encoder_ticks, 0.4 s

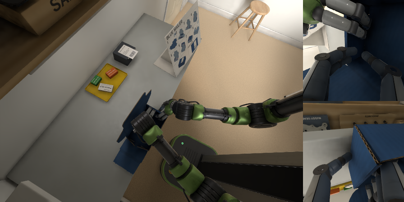R joints -23 -9 100 -33 -78 -60, 484 -95 823, 41 29 -86, -16 96 25, 7, tips 0 -11 144, 12 16 145, -12 12 147. L joints -21 12 83 6 -89 -72, 524 -61 873, 1 -74 -67, 8 67 -74, 15, tips 0 26 146, 12 -2 139, -12 -10 143. Torso joints 695. Base. Camera 470 178 1617, 10 -38 -92, -89 -45 9
1782,1950,3190,1678,1159,1360,7,0,-11,144,12,16,145,-12,12,147,1812,2189,2996,2117,1031,1231,15,0,26,146,12,-2,139,-12,-10,143,695,0,0,2048

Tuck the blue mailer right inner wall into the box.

1783,1949,3193,1678,1159,1360,0,0,-8,143,12,15,145,-12,7,145,1804,2191,3013,2095,1007,1242,33,0,26,146,12,-25,147,-12,-24,147,696,0,0,2048
